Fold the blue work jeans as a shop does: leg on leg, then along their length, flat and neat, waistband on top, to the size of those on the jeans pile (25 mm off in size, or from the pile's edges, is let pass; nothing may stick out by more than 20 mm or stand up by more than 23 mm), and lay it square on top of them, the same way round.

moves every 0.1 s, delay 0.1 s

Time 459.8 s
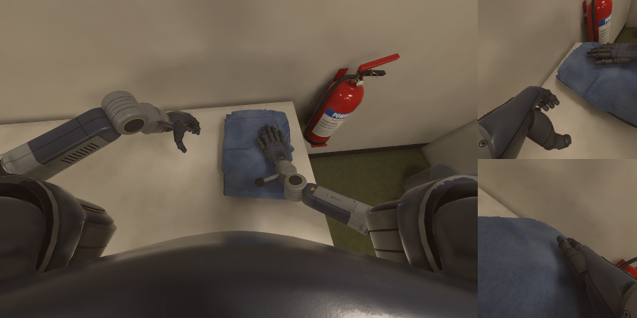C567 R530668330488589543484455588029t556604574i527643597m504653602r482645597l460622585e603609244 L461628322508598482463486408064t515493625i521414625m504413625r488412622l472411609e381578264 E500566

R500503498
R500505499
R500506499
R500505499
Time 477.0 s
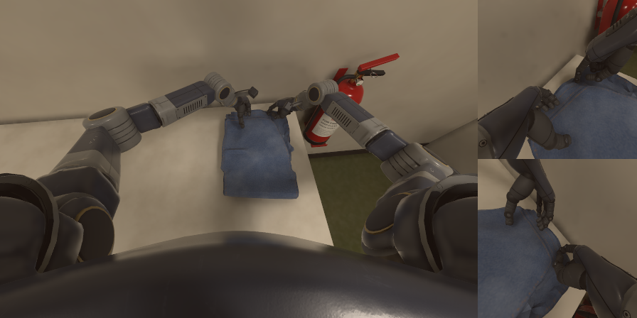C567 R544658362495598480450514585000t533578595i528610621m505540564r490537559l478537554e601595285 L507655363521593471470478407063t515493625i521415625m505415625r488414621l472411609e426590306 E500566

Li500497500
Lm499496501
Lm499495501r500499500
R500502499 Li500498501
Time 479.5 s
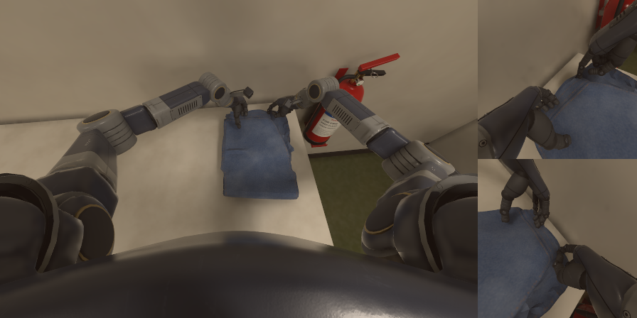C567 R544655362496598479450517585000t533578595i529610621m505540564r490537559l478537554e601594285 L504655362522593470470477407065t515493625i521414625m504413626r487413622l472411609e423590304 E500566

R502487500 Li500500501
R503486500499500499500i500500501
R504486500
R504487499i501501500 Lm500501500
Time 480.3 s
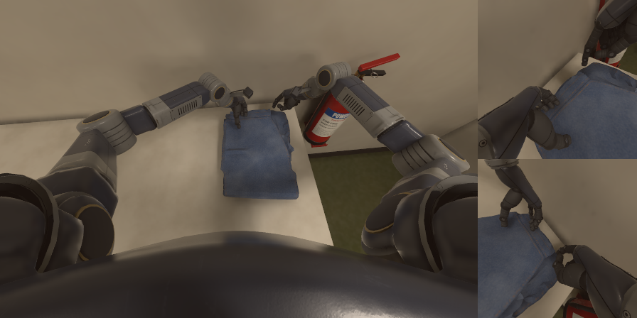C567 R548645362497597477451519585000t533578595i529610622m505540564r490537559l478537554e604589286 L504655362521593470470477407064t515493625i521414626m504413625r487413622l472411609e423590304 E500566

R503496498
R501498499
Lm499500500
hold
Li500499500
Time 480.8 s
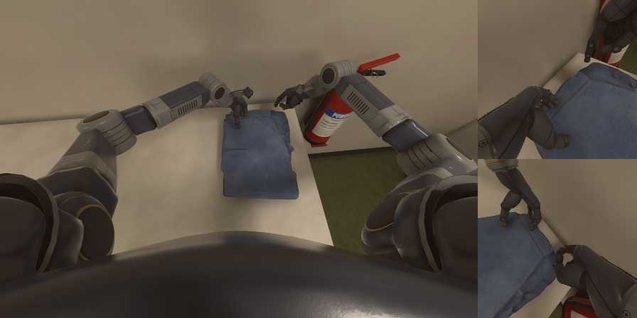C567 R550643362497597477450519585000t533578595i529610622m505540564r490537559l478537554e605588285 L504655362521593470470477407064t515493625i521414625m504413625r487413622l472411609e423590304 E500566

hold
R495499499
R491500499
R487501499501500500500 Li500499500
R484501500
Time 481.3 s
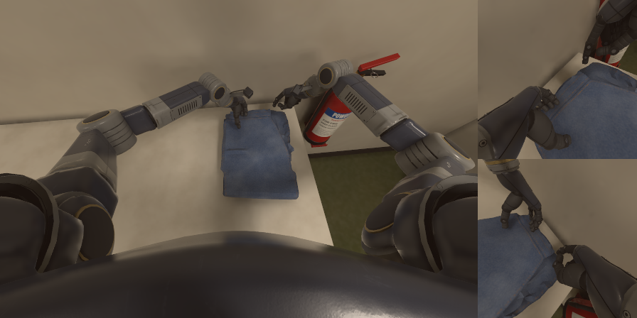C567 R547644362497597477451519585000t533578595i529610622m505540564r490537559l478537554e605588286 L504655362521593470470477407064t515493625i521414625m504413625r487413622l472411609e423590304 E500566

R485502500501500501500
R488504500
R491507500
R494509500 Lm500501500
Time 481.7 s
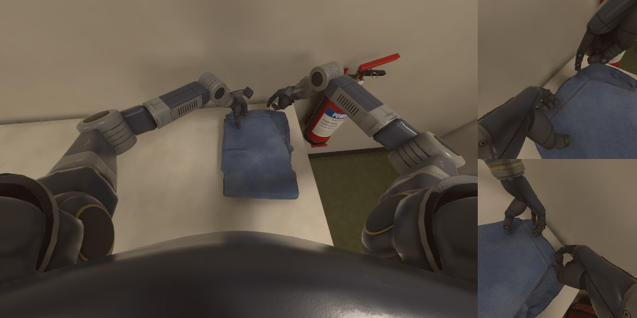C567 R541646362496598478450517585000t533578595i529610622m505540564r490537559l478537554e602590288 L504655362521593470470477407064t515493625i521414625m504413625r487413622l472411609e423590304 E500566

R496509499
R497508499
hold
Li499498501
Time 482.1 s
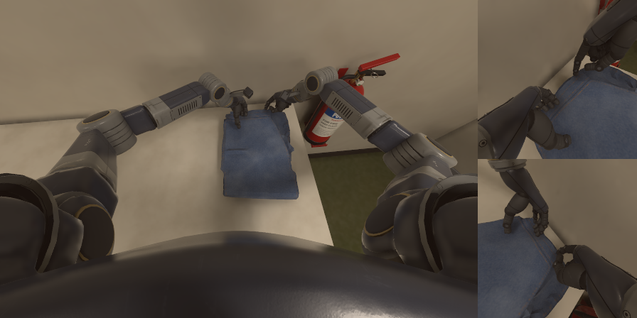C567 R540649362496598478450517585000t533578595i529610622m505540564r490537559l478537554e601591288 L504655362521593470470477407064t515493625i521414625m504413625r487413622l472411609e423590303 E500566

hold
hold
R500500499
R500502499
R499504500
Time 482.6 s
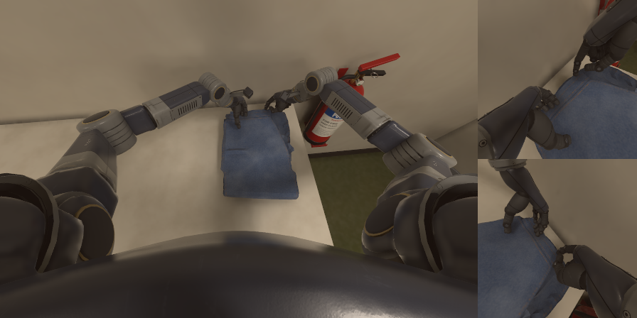C567 R540649362496598478450517585000t533578595i529610622m505540564r490537559l478537554e601591288 L504655362521593470470477407065t515493625i521413626m504413625r487413622l472411609e423590304 E500566

R499505500 Li500499499m499501501
R499505499
R500505499e499499502
R500505500
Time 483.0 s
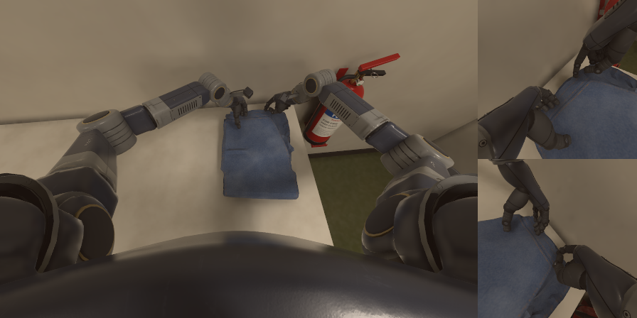C567 R540651362496598478450517585000t533578595i529610622m505540564r490537559l478537554e600592287 L504655362521593470470477407064t515493625i521414625m504413625r487413622l472411609e423590304 E500566

R500505500
R499505499
R499504499
R499503500
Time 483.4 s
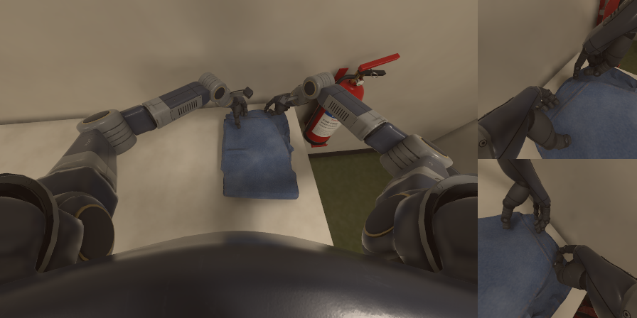C567 R540654362496598478450517585000t533578595i529610622m505540564r490537559l478537554e600593287 L504655362521593470470477407064t515493625i521414625m504413626r487413622l472411609e423591304 E500566

R500503500
R500503499i499500500
R499504499
R499505499
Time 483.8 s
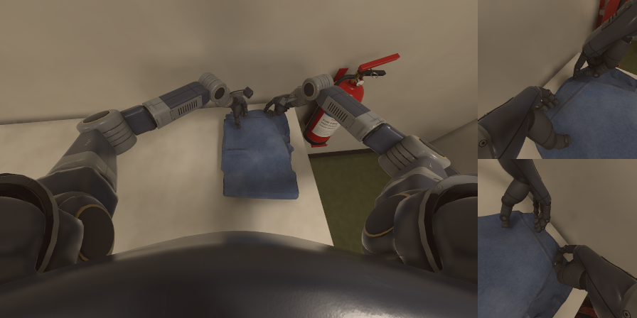C567 R540655363496598478450517585000t533578595i529610621m505540564r490537559l478537554e599593287 L504655362521593470470477407064t515493625i521413625m504413626r487413622l472411609e423591304 E500566

R500505499
R500505499 Li499499500
R500505500
R500506500 Lm500500499
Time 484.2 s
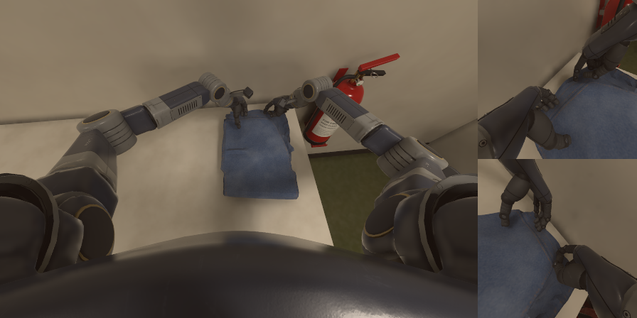C567 R540657363496598479450516585000t533578595i529610621m505540564r490537559l478537554e599594287 L504655362521593470470477407065t515493625i521413625m504413626r487413622l472411609e423591304 E500566

R500507499i499500499
R500508499
R500509499 Lm500501500
Ri498501500
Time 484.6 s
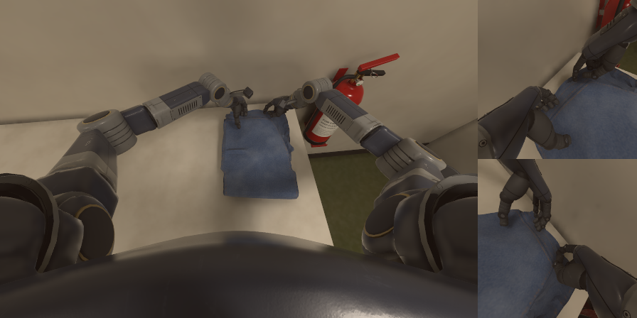C567 R540658364495598480450515585000t533578595i530609621m505540564r490537559l478537554e599595287 L504655362521593470470477407065t515493625i521413625m504413625r487413622l472411609e423591304 E500566

Ri497500501 Lm500501501
hold
Li500501501m500502501
Ri497501501
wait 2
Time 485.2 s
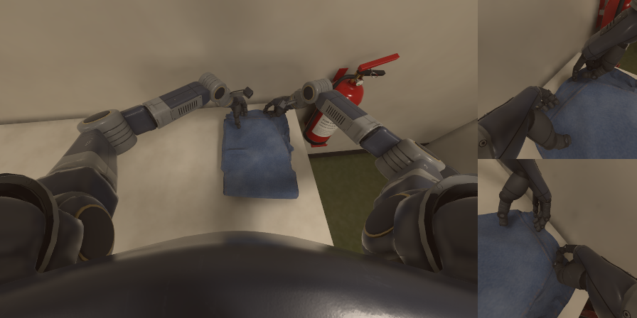C567 R540658364494598481450514585000t533578595i529609622m505540564r490537559l478537554e599595287 L504655363521593470470477407065t515493625i521413626m504413625r487413622l472411609e423591304 E500566

Ri497502500 L499502499
L499501499i500501499m499502500
R500507498496501497500 L499499499
R500505498496501496500i497502499 L499498499
R500503498496500496500 L499495499498500501500
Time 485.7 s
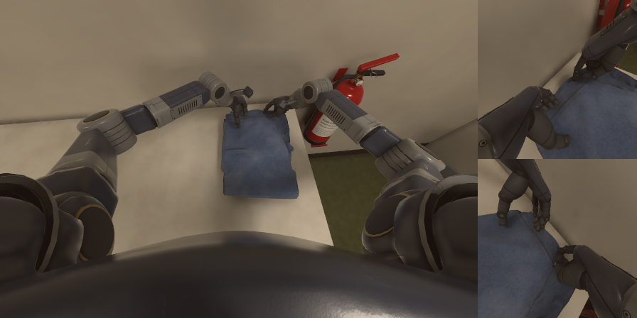C567 R540658364494598480451514586000t533578595i529609622m505540564r490537559l478537554e598595287 L503654362521593470470477407064t515493625i521413625m504414625r487413622l472411609e423590305 E500566

R500500498496500496500 L500492499
R500497499496500496500 L500489499m500500501
R500493499 L500488499m500499500
R502487497 L497485497m501499500
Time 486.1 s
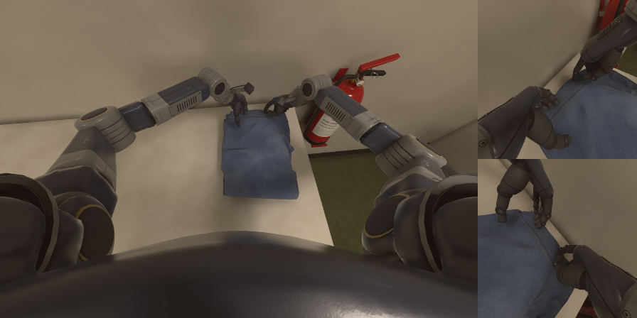C567 R540656363497597477451519585000t533578595i527611621m505540564r490537559l478537554e598594288 L503651362520593468470475408064t515493625i521414625m503415626r487413622l472411609e423589305 E500566

R504482496e506489503 L495483494e492491501
R507479495i500499500e508488502 L493482491
R509478493499501499500i502498500 L491483488500499501500
R510480491499503500500 L490485487501498500500
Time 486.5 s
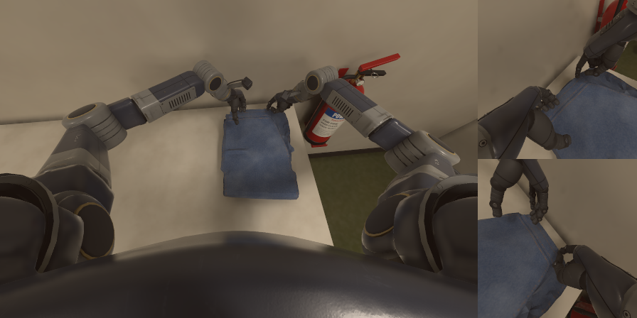C567 R543648361499597476451520585000t533578595i526611621m505540564r490537559l478537554e601590288 L501644359520593469471475408064t515493625i521414625m504414626r487413622l472411609e419586304 E500566

R511483489499504502500 L491487485502497500500
R513485486499505502500 L491490482503496500500
R514487484499505502500 L491491480503495500500
R513490485499504501500 L492493481502496500500
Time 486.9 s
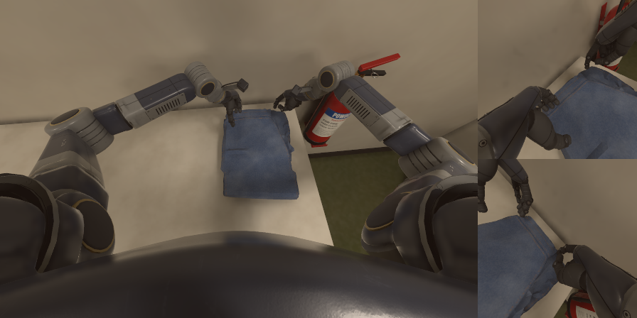C567 R549640356494597475457520588000t533578595i528610621m505540564r490537559l478537554e608589281 L497638351522594474477479405064t515493625i521414625m504414626r487413622l472411609e410586299 E500566

R511492487499503501500 L493495484502497500500e490501492
R508495490499502501500 L495498488e493499495
R505497493499501501500 L497499492501499500500
L498499496
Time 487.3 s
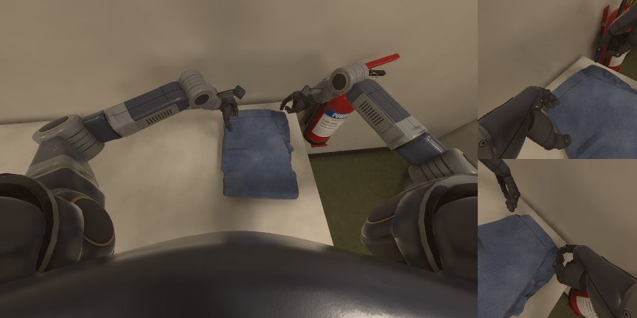C567 R553638352492596475460520589000t533578595i528610621m505540564r490537559l478537554e610589277 L495637347523595477480481404064t515493625i521414625m504414626r487413622l472411609e407587297 E500566

hold
hold
hold
Rt500493508i499500501m500499504r500500501
Rt497473523i497499502m500500523r500496511l501498504
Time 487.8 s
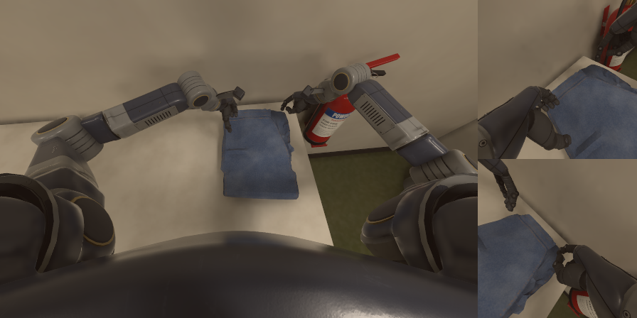C567 R553638352492596474460521589000t533578595i528610621m505540564r490537559l478537554e611589276 L494637346523595477480482404064t515493625i521414625m504414626r487413622l472411609e406587296 E500566

Rt490438532i494497503m499526553r499510546l501498527
Rt486427523i494495503m499559556r497545562l498520550
Rt486439508i496496501m499558537r498571549l493560546
Rt490461496m499539511r498562520l492567523
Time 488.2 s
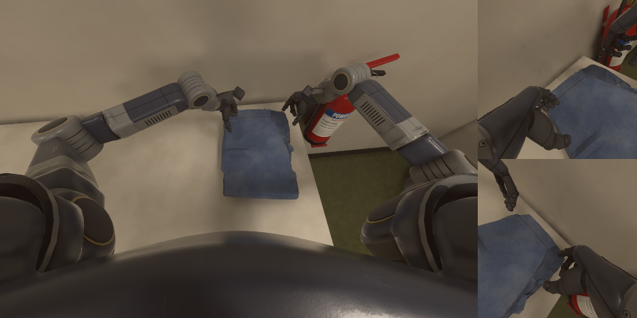C567 R553638352492596474460521589074t520507627i522606624m504586626r488573621l476554605e611589276 L494636346523595477480482404064t515493625i521414625m504414626r487413622l472411609e406587296 E500566

Rm500520500l497544501
Rm500511499r500511498l500515495
Rl500508496
hold
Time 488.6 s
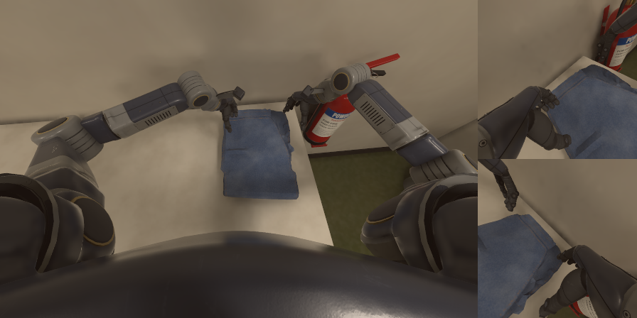C567 R553638352492596474460521589096t515488623i521601626m504605626r487606622l472599605e611589276 L494636346523595477480482404064t515493625i521414625m504414626r487413622l472411609e406587296 E500566

Le506515494
Le512530487
Le516534485
Le518532485
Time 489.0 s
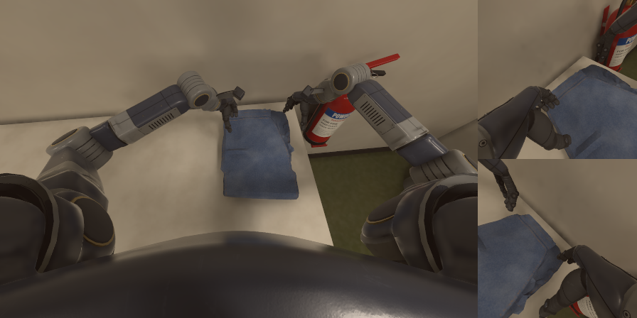C567 R553638352492596474460521589096t515488623i521601626m504606625r488607622l471605602e611589276 L494636346523595477480482404064t515493625i521414625m504414626r487413622l472411609e409593293 E500566

Le520529486
Le522526486
Le523524486
Le524522487
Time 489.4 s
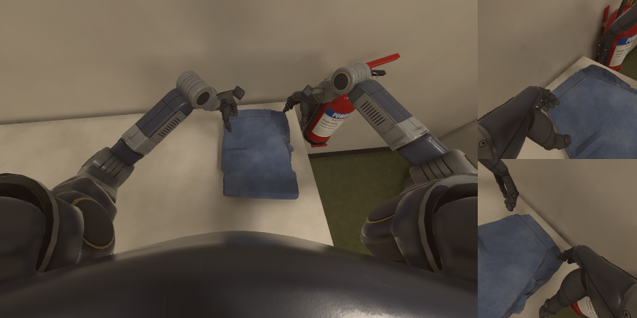C567 R553638352492596474460521589096t515488623i521601626m504606625r488607622l471605602e611589276 L494636346523595477480482404064t515493625i521414625m504414626r487413622l472411609e420609284 E500566

Le525519488
Le524516489
Le524513489
Le524512490
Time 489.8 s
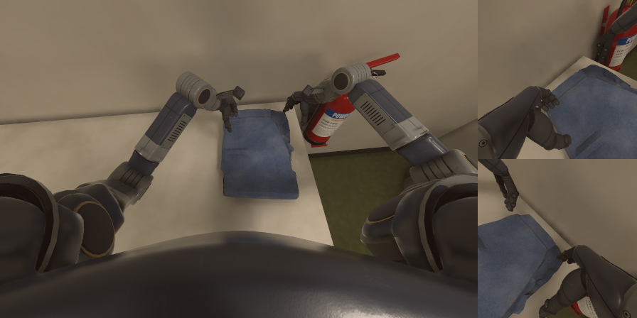C567 R553638352492596474460521589096t515488623i521601626m504606625r488607622l471605602e611589276 L494636346523595477480482404064t515493625i521414625m504414626r487413622l472411609e428615280 E500566

Le523510491
Le522508492
L500499499e521506493
Le520505494
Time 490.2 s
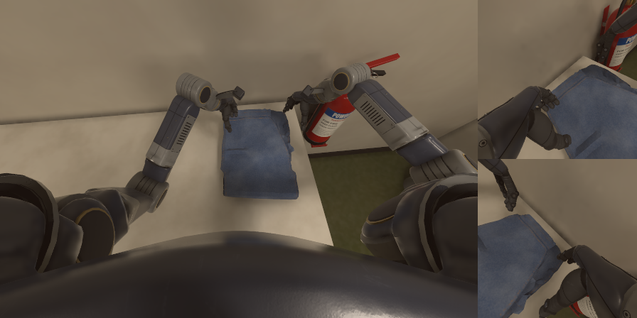C567 R553638352492596474460521589096t515488623i521601626m504606625r488607622l471605602e611589276 L494636346523595477480481404064t515493625i521414625m504414626r487413622l472411609e438620275 E500566

Le519504494
Le519503495
Le517503496
Re492514498
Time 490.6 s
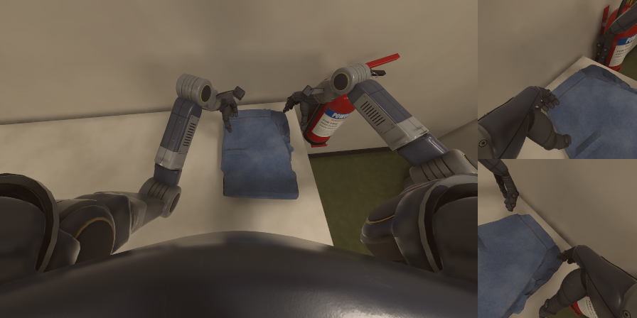C567 R553638352492596474460521589096t515488623i521601626m504606625r488607622l471605602e611589276 L494636346523595477480481404064t515493625i521414625m504414626r487413622l472411609e446622272 E500566

Re483528495
Re478531495
Re476529497
R499499499e475526498
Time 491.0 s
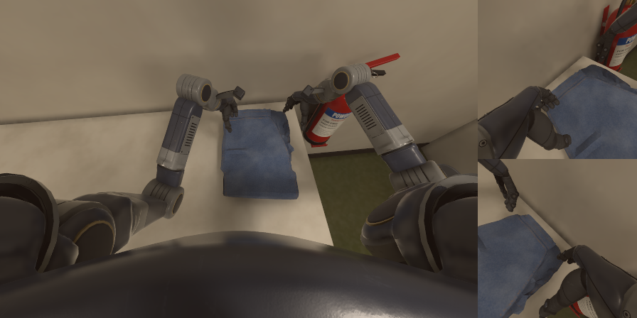C567 R553638352491596474460520589096t515488623i521601626m504606625r488607622l471605602e605599275 L494636346523595477480482404064t515493625i521414625m504414626r487413622l472411609e448623272 E500566

Re474523499
Re473521499
Re473519500
Re474516501 L499500499
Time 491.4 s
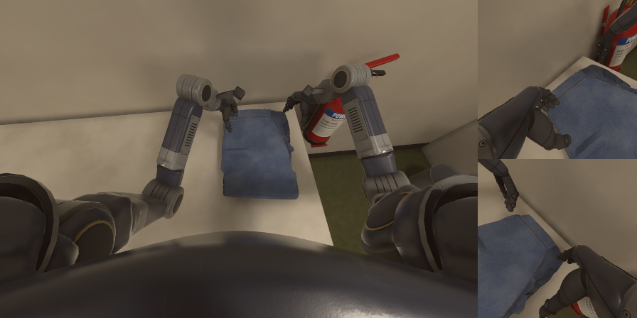C567 R553638352491596474460520589096t515488623i521601626m504606625r488607622l471605602e593610273 L494636346523595477480482404064t515493625i521414625m504414626r487413622l472411609e448623272 E500566

Re475513502
Re475512502
Re475510502
Re476508503
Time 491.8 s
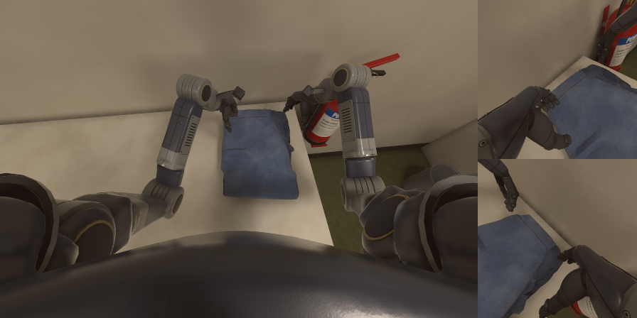C567 R553638352491596474460521589096t515488623i521601626m504606625r488607622l471605602e582616274 L494637346523595477480482404064t515493625i521414625m504414626r487413622l472411609e449623272 E500566

Re477507503
Re478506503
Re478504503
Re479503504
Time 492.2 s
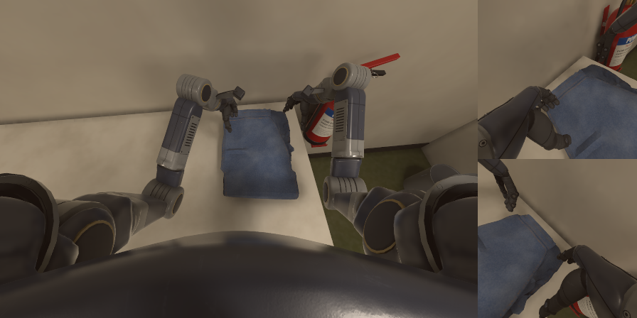C567 R553638352491596474460521589096t515488623i521601626m504606625r488607622l471605602e571619275 L494636346523595477480482404064t515493625i521414625m504414626r487413622l472411609e449623272 E500566

Re479502504
Re479501504
R500499499e479500504
Re480500505
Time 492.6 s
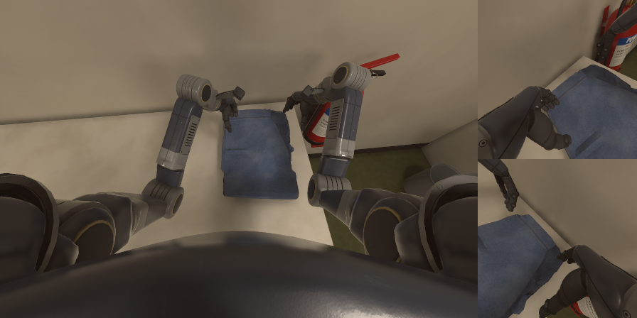C567 R553638352491596474460520589096t515488623i521601626m504606625r488607622l471605602e562620276 L494637346523595477480482404064t515493625i521414625m504414626r487413622l472411609e449623272 E500566

Re480499505
Re479498505
Re479497506
Re479496506
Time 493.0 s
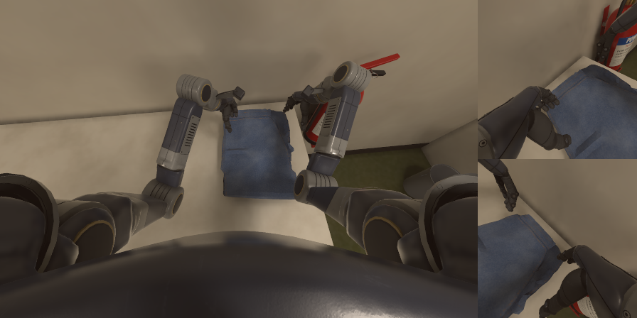C567 R553638352491596474460520589096t515488623i521601626m504606625r488607622l471605602e553620278 L494637346523595477480482404064t515493625i521414625m504414626r487413622l472411609e449623272 E500566

Re478495506
Re478494507
R500499497e482495505 L499499498t500508500i500491501m500491500r500491500l500493497
R501498495e491498500 L497498495t500516499i500483500m500483500r500483500l500486494
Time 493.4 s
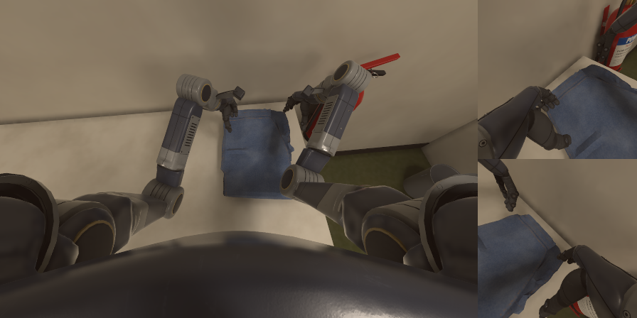C567 R553638352491596474460520589096t515488623i521601626m504606625r488607622l471605602e543618280 L494636346523595477480482404064t515493625i521414625m504414626r487413622l472411609e449623272 E500566

R502497492501500500500 L495498491t500518498m500481499r501485500l500488494
R503497487502500500500 L492496487501501501500m500488499r501491500l500491496
R505495482502500501500 L489494483502502501500i500496499r500494500l500495497
R506494477502499501500 L486494479502501500500i500497499l500497499
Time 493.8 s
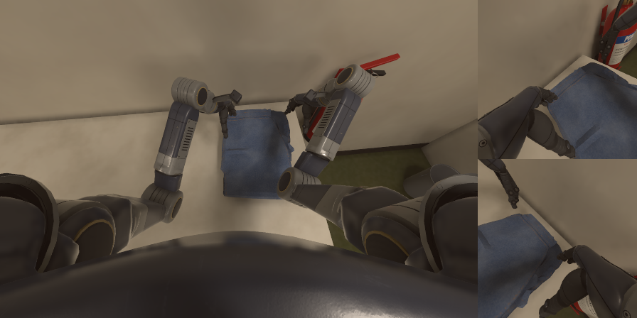C567 R554637347491597476460519590096t515488623i521601626m504606625r488607622l471605602e541619278 L492635342522595478479483404096t515511623i521397625m504395625r488397622l472398604e448624269 E500566

R507493473503499501500 L483493475502501500500l500498499
R508493470503499501500 L481492472503502501500
R509493469503499501500 L479493471503502501500
R509494468503499502500 L480494470503502501500
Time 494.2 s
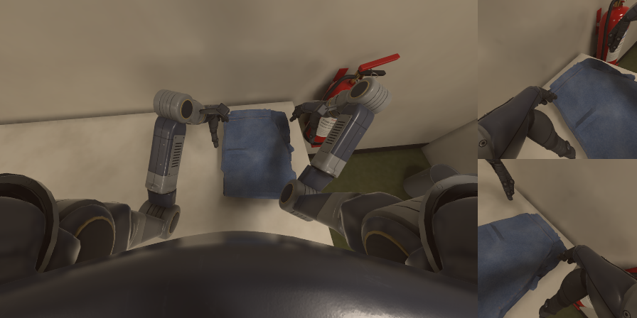C567 R558634336490598480459514590096t515488623i521601626m504606625r488607622l471605602e543622271 L484632332521596482477487403096t515512623i521396625m504394625r487393622l472396602e447627259 E500566

R509495468503499502500 L480494470502503501500
R509496469503499501500 L480495471502502501500
R509496469503499501500 L480496471503502501500
R509497468502499502500 L479498470503502501500
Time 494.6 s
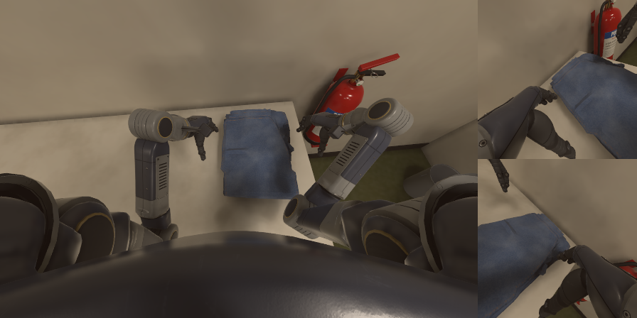C567 R562632323488598486457508590096t515488623i521601626m504606625r488607622l471605602e546626261 L475630319519597486475491404096t515512623i521396625m504394625r487393622l472396602e447628246 E500566

R509499468503499502500 L479499470502502501500
R509500468503499501500 L480499470502502501500
R509500469503499501500 L480499470503502501500
R509500469503499501500 L480500471503502501500
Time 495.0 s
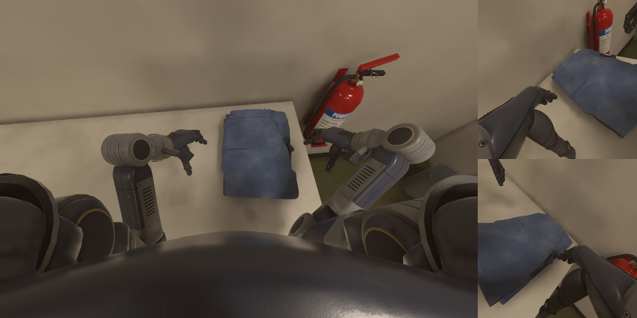C567 R566632309487599490456503590096t515488623i521601626m504606625r488607622l471605602e549628249 L466630306518598490472495404096t515512623i521396625m504394625r487393622l472396602e451627230 E500566

R509500469503500501500 L479500471503502501500
R509500468503499501500 L479500470504502500500
R508501468503499501500e502495463 L480501470504501500500
R508501469504499501500e500493462 L480501470503501501500
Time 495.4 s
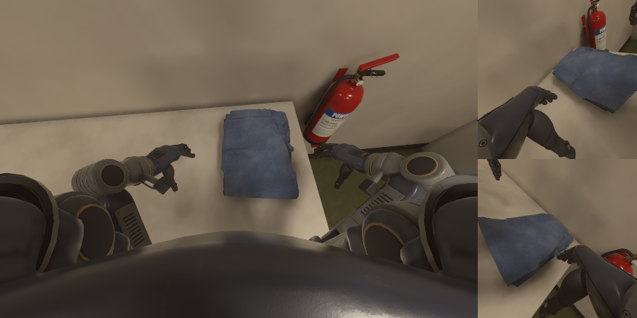C567 R570632294485599496455497589096t515488623i521601626m504606625r488607622l471605602e551627230 L456630292517598496469501405096t515512623i521396625m504394625r487393622l472396602e462618210 E500566

R509501470504499501500e496492468 L480501471503502501500e517482477
R508501472503500501500 L481501474503502501500e508482476
R506502475502499501500 L483501477502501501500e503482477
R505502480502499501500 L487501482502501500500e500484480
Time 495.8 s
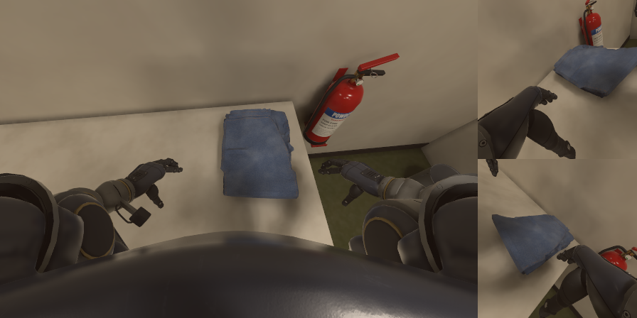C567 R573632283484599501454492588096t515488623i521601626m504606625r488607622l471605602e549624220 L448630282516599500467505406096t515512623i521396625m504394625r487393622l472396602e467612202 E500566

R504501486e498493484 L490501487e498487484
R503501491e502493484 L493501491e498491489
R501501495500500500500e502495489 L496501494500501500500e498494493
Re501498495
